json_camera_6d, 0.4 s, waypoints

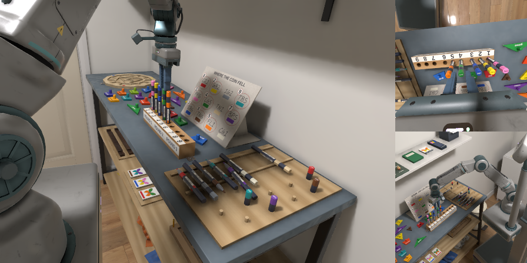R -106 -149 814, -6 90 43, -49 -41 77, 21. Base. Camera 391, 7 -90 -43
{"arm": {"position": [-0.106, -0.149, 0.814], "rotation": [-0.867, 0.164, -0.470, -0.493, -0.406, 0.769], "gripper": 0.021}, "base": [0.000, 0.000, 0.000]}

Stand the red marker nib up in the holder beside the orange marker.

{"arm": {"position": [-0.105, -0.164, 0.808], "rotation": [-0.868, 0.165, -0.469, -0.493, -0.407, 0.769], "gripper": 0.021}, "base": [0.000, 0.000, 0.000]}
